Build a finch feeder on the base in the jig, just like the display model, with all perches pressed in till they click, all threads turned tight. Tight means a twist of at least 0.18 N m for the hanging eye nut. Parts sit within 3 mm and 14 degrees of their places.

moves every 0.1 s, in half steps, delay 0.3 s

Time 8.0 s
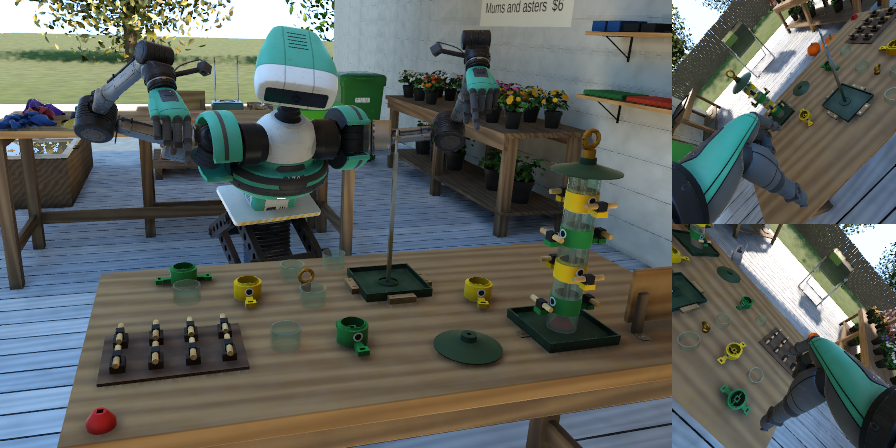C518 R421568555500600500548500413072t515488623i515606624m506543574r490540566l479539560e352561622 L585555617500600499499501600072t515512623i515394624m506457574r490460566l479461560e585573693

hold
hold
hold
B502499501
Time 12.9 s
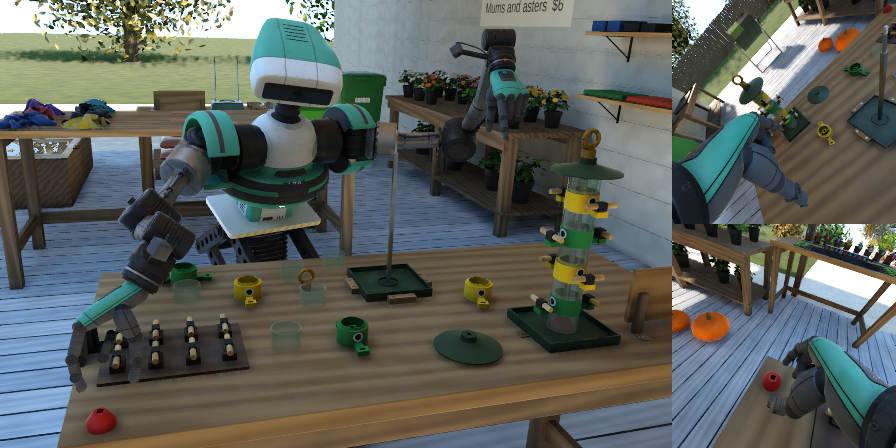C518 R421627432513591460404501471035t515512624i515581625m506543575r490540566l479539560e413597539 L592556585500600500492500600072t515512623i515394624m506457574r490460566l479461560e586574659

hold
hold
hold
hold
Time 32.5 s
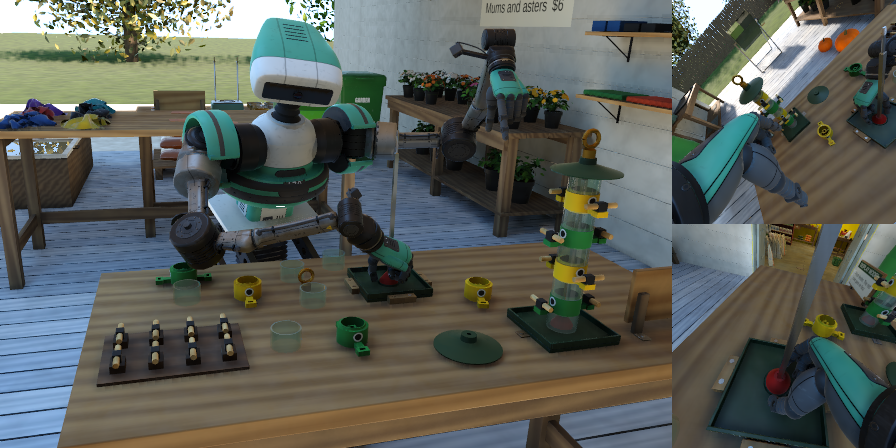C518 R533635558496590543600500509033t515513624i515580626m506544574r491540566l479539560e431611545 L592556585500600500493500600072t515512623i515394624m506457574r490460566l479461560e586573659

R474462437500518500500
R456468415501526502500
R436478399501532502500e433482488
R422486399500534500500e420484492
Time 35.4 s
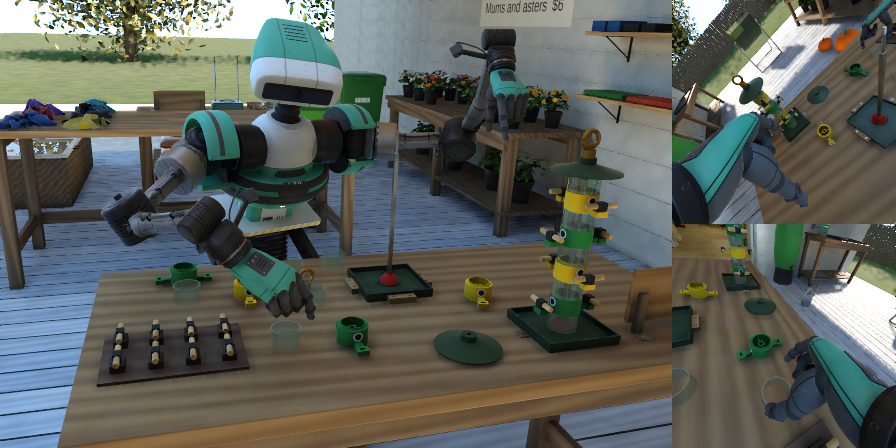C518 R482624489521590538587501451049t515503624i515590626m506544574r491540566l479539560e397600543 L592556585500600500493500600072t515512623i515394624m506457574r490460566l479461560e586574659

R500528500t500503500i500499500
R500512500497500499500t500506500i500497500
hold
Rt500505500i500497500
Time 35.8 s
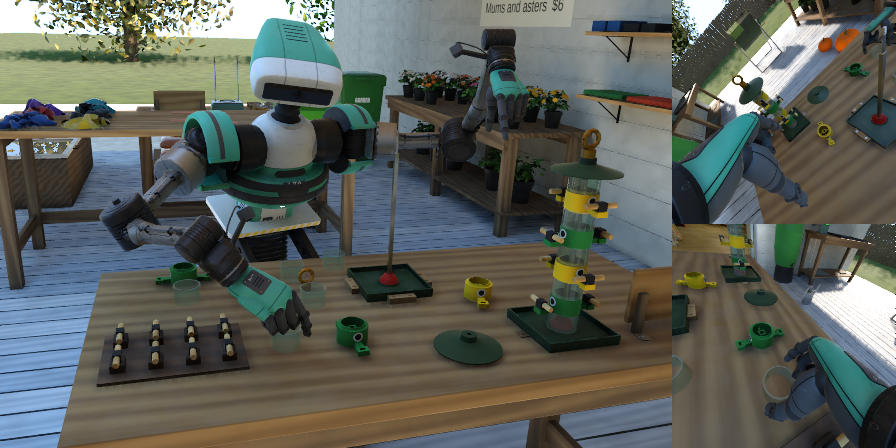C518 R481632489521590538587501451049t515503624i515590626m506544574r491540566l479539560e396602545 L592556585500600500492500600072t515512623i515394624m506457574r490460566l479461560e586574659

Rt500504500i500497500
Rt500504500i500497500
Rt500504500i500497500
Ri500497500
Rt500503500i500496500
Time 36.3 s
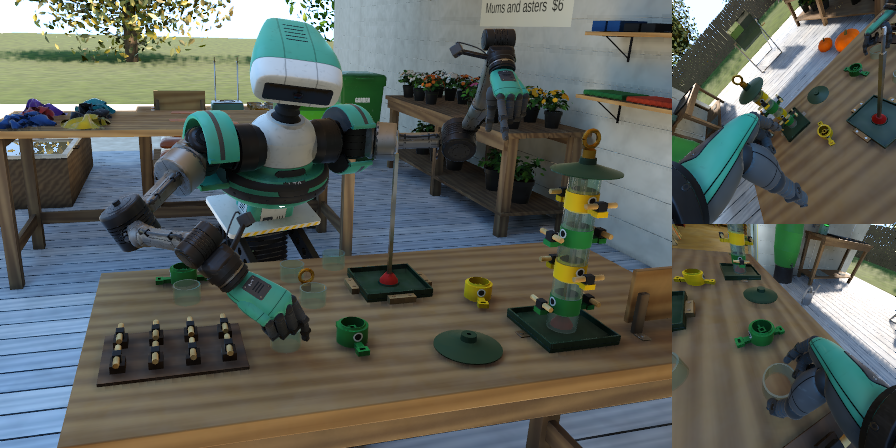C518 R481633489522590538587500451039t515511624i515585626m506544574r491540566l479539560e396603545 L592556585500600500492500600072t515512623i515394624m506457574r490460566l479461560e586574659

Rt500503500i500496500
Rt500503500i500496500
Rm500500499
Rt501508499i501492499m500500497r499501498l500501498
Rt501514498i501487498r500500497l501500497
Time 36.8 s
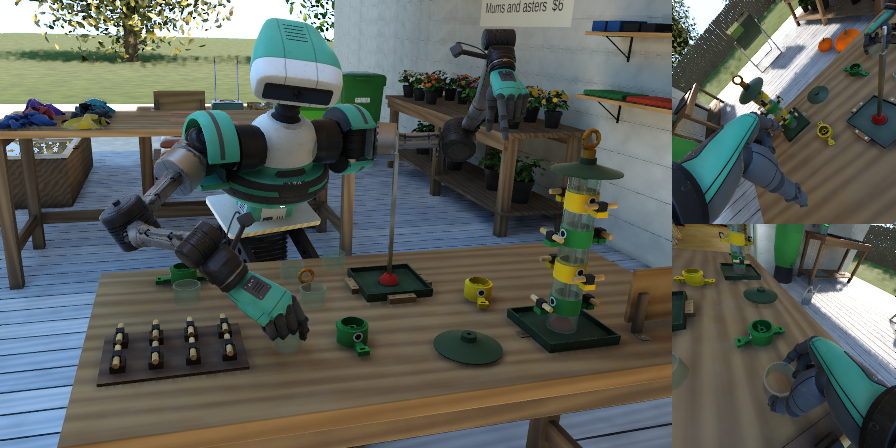C518 R481633489522590538587500451032t515515624i515580626m506544573r490540565l479539559e396603545 L592556585500600500492500600072t515512623i515394624m506457574r490460566l479461560e586574659

Rm500500497r500500497l501500497
R502488504t501516498i502485498m500500497r500500497l501500497
R506472508i502485498m500500497r500500497
R517452523m500500497r500500497l500500498
R526436539m500500497r500500497l500500498
R537416554
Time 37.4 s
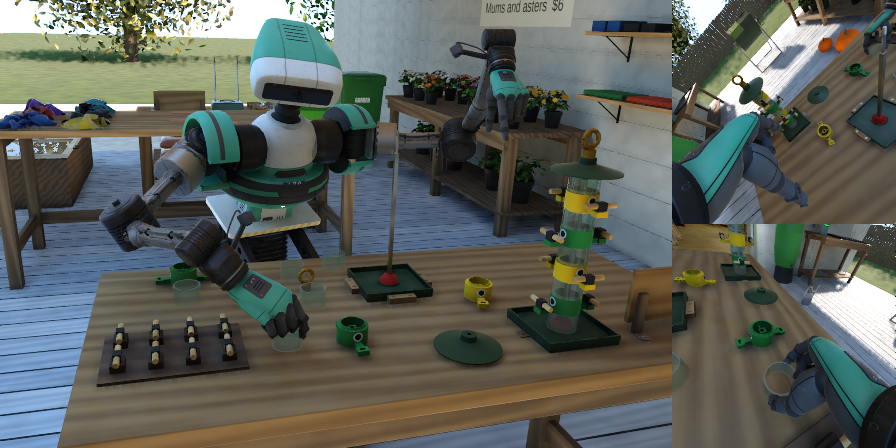C518 R481630490522590538587500451031t515516624i515580625m506544569r490540561l479539555e396602545 L592556585500600500492500600072t515512623i515394624m506457574r490460566l479461560e586574659

R545400561m500500497r500501498l500501498e506470489
R547392567
R547390567m500500497r499501498l500501498
R545392567
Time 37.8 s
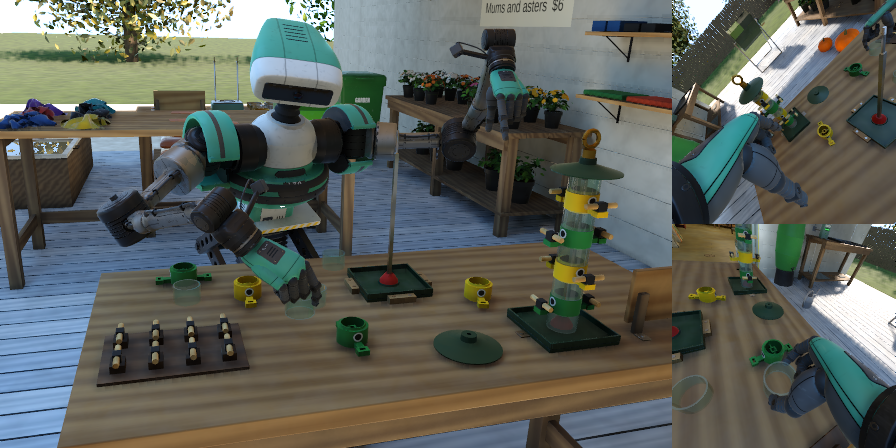C518 R488615499522590537587500451031t515516624i515580625m506544566r491540558l479540553e396598543 L592556585500600500492500600072t515512623i515394624m506457574r490460566l479461560e586574659

R546392565
R547392567m500501499r500502499l500501499
R548392569
R548394569e558448483
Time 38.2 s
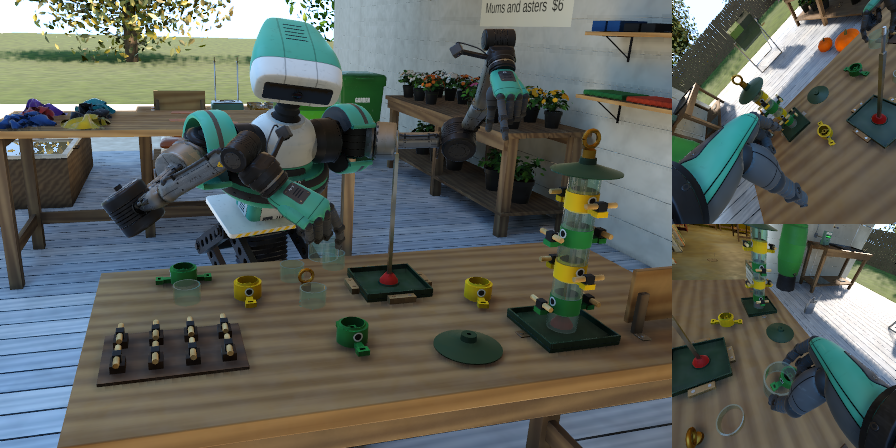C518 R498592513522590537587500451031t515516624i515580625m506544563r490541556l478541551e402592540 L592556585500600500493500600072t515512623i515394624m506457574r490460566l479461560e586573659

R549396570e562442486
R549398572
R552400573502498499500
R555404574
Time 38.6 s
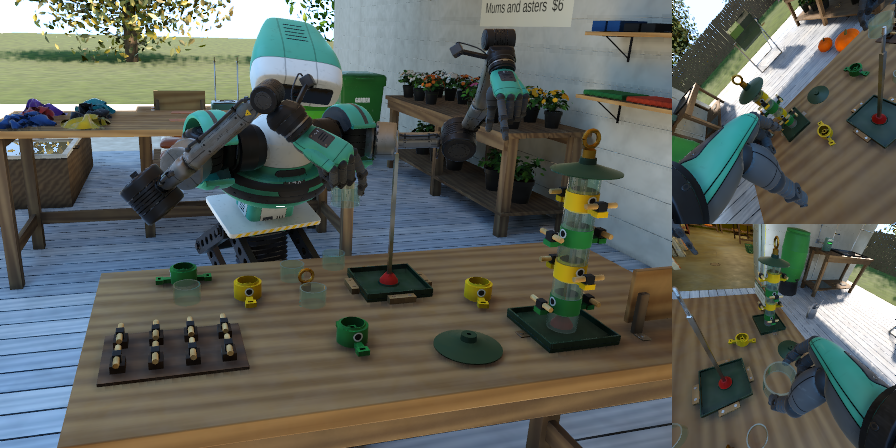C518 R508570527522590537587500451032t515516624i515580625m506545562r490543556l478542551e414582536 L592556585500600500492500600072t515512623i515394624m506457574r490460566l479461560e586573659

R559408579
R561414583
R563426584
R559452574
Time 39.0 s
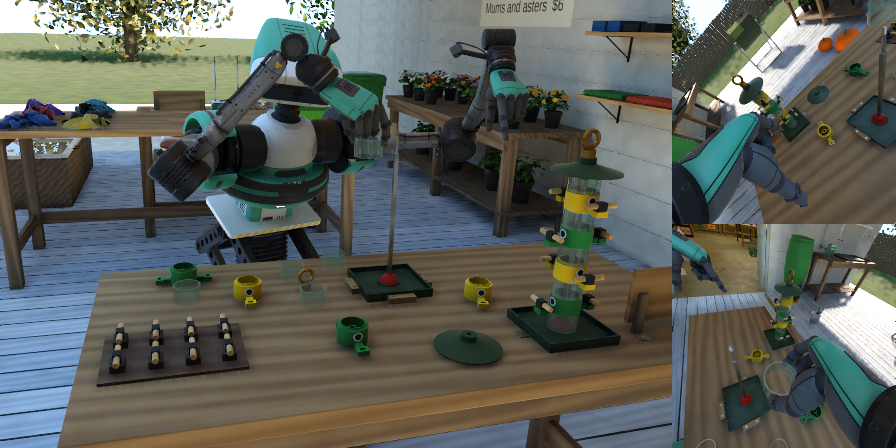C518 R520550542521590538587500451032t515516624i515580625m506545562r490543556l478542551e429569537 L592556585500600500492500600072t515512623i515394624m506457574r490460566l479461560e586574659

R549480561
R530516537e518498505
R511546515e494524492
R503578501e477550482
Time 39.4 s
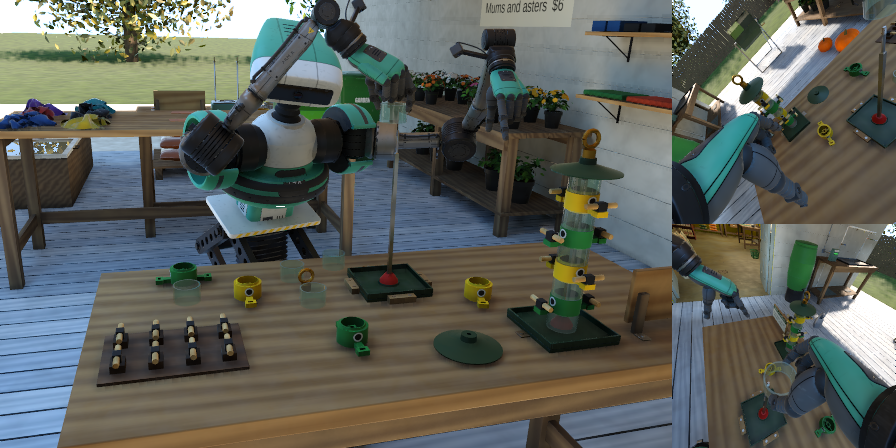C518 R532540558521590538587500451032t515516624i515580625m506545562r490543556l478542551e443559542 L592556585500600500492500600072t515512623i515394624m506457574r490460566l479461560e586574659

R499606498
R499618498
R500622500
R500624500
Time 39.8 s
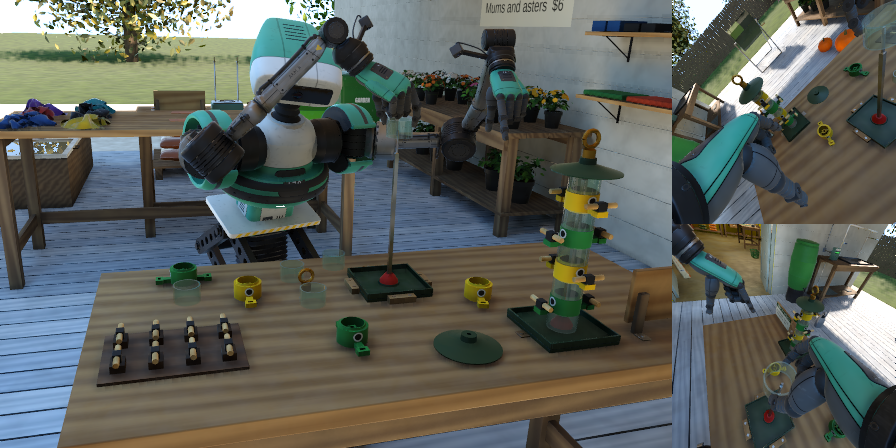C518 R534554559522590538587500451032t515516624i515580625m506545562r490543556l478542551e439568539 L592556585500600500493500600072t515512623i515394624m506457574r490460566l479461560e586574659

R500624500
R499624498e461562500
R499622498
R500624500
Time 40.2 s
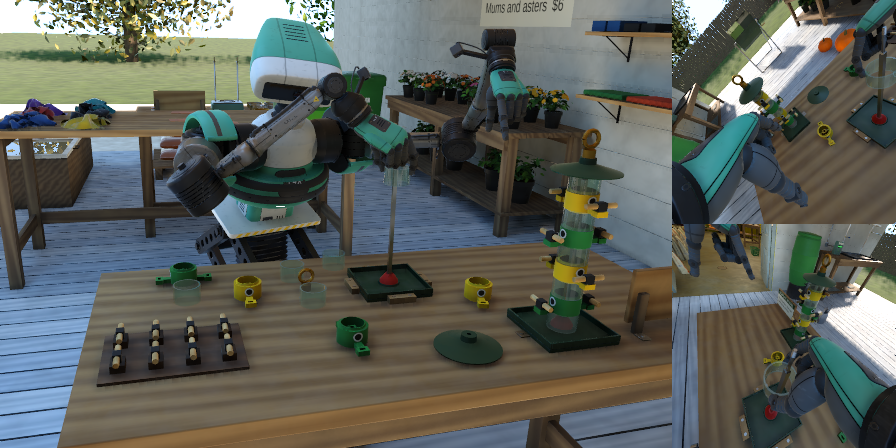C518 R534580560522590538587500451032t515516624i515580625m506545562r490543556l478542551e432584537 L592556585499600500492500600072t515512623i515394624m506457574r490460566l479461560e586573659

R500622500498502501500
R500620500
R500610500
R500588500e479532512
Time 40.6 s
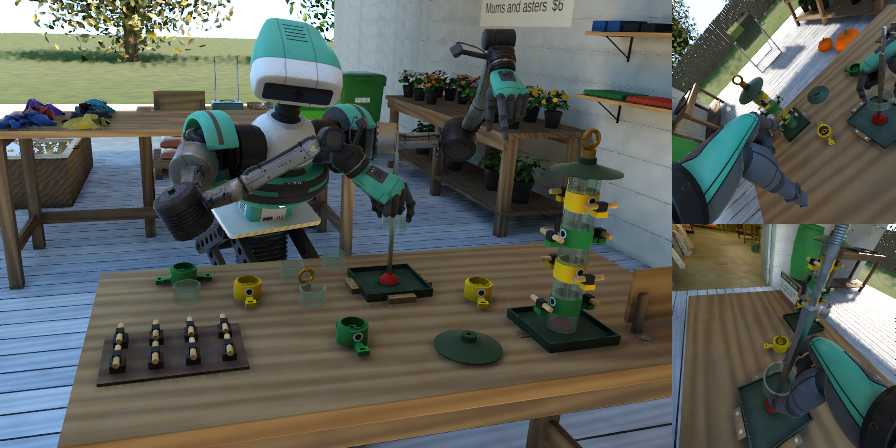C518 R534606559522590538587500451032t515516624i515580625m506545562r490543556l478542551e424596538 L592556585499600500492500600072t515512623i515394624m506457574r490460566l479461560e586574659

R500560500500500500500
R499530498
R498510501
hold
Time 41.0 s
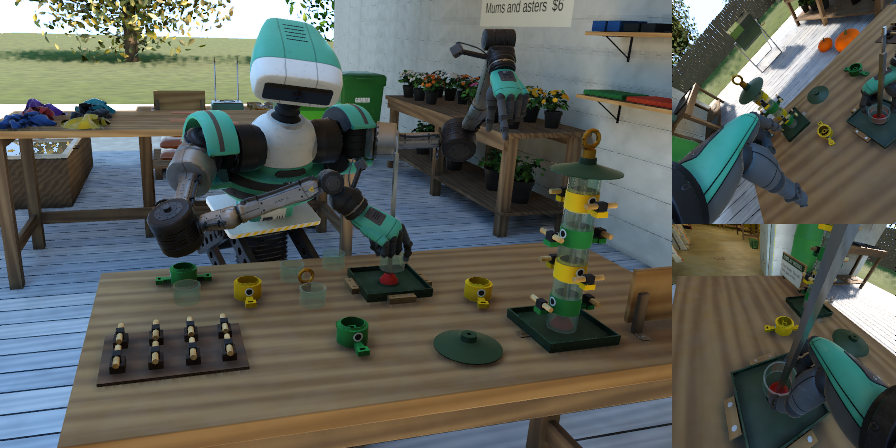C518 R534625559522590538587500451032t515516624i515580625m506545562r490543556l478542551e420604541 L592556585500600500493500600072t515512623i515394624m506457574r490460566l479461560e586573659

Rt502515497i501485498
hold
hold
hold
R496510500
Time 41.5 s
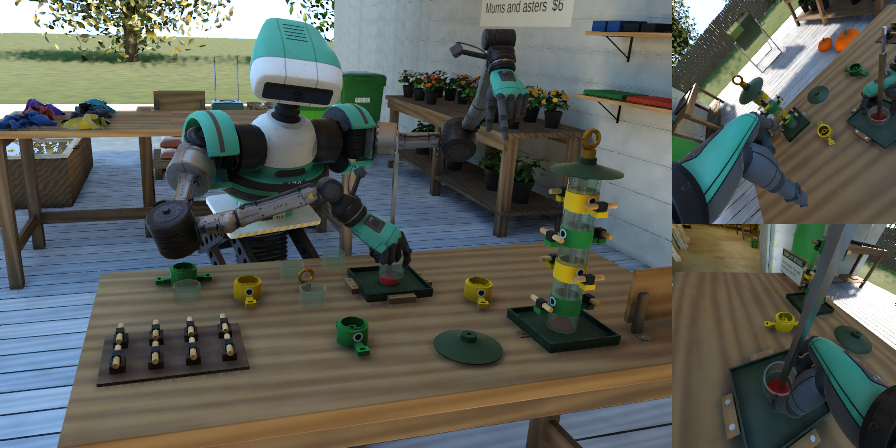C518 R533626559521590538587500451031t515516624i515580625m506545562r490543556l478542551e420604541 L592556585500600500493500600072t515512623i515394624m506457574r490460566l479461560e586574659

R492522497499500503500
R492526497
R497520499
hold
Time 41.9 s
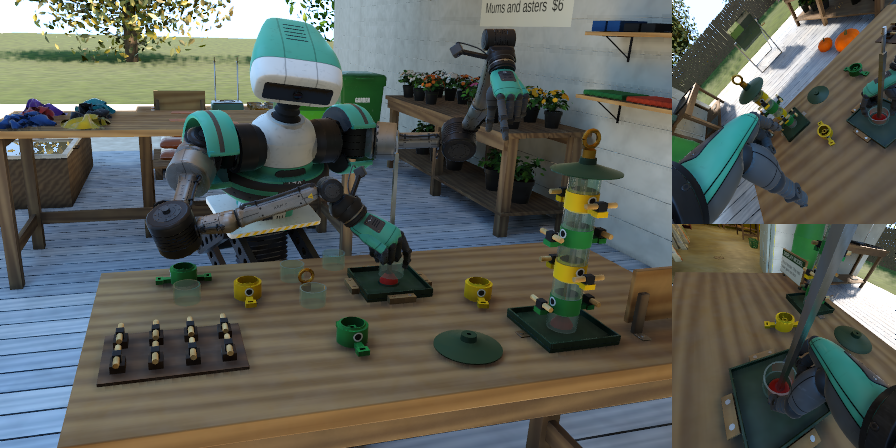C518 R533627559521590538587500451031t516516624i515580625m506545562r490543556l478542551e419605541 L592556585500600500492500600072t515512623i515394624m506457574r490460566l479461560e586574659

R500502500
hold
hold
Rt500508499i500492499
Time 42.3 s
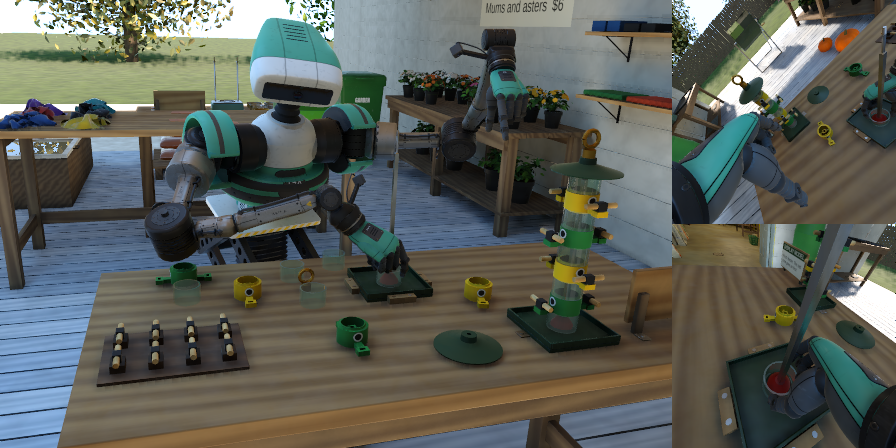C518 R532631559520591537587501451031t516516624i515580625m506545562r490543556l478542551e418606542 L592556585500600500492500600072t515512623i515394624m506457574r490460566l479461560e586574659

Rt499500500i500500501
Rt500499500i500501500
Rt500499500i500501500
Rt500498500i500502500
Rt500497500i500503500
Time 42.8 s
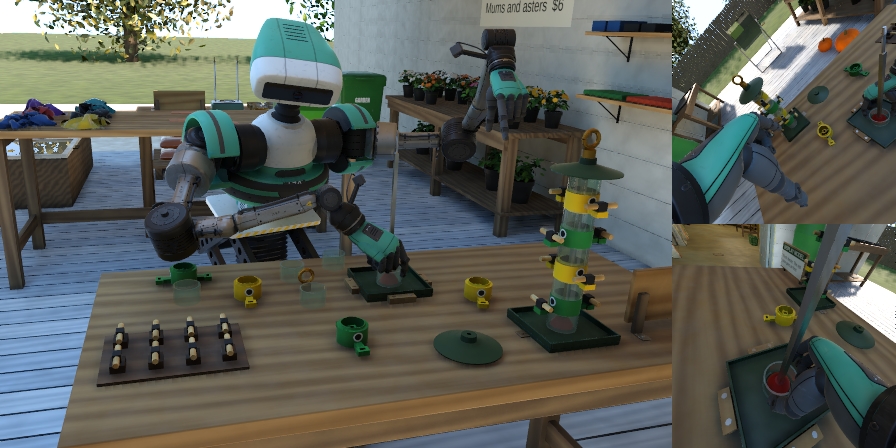C518 R532631559520591537587500451034t515514624i515581626m506545562r490543556l478542551e418606542 L592556585500600500492500600072t515512623i515394624m506457574r490460566l479461560e586574659

Rt500492500i500507500m500499504r500500503l500499503
Ri500505500m500499506r500499504
Rm500500507r500498507l501498506
Rm500500506l500499503
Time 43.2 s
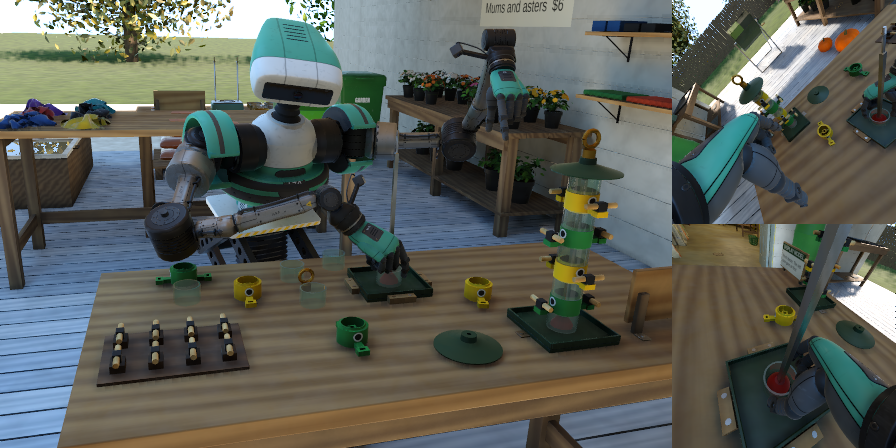C518 R532631559520591537587501451039t515511624i515585626m506545563r490543556l478541551e418606542 L592556585500600500492500600072t515512623i515394624m506457574r490460566l479461560e586574659

R497490497t499496500i500503500m500500505r500500504
R493472490m500499504r500500502l500500502
R491462484500502500500t500497500r500500502
R489468481500506500500m500500501
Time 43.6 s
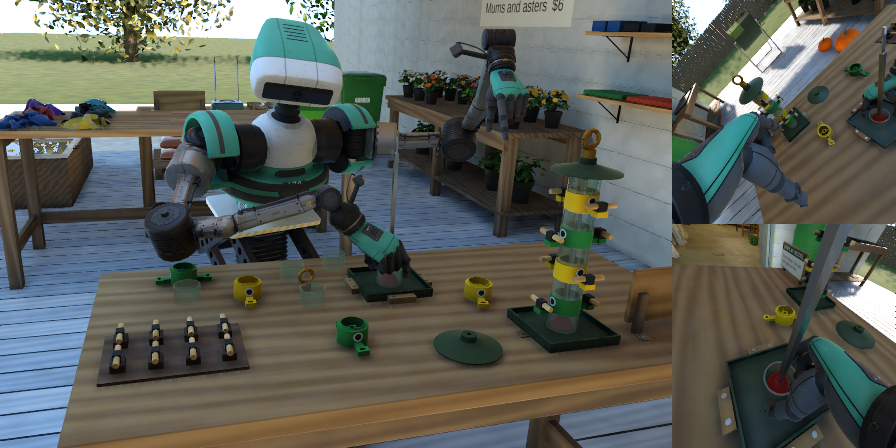C518 R532630559520591537587501451047t515505624i515589626m506544572r490541563l478540556e418606542 L592556585500600500492500600072t515512623i515394624m506457574r490460566l479461560e586574659

R483478471500518500500r500500501l501500502
R472486451500532500500
R462490434500548500500
R458492425500560500500
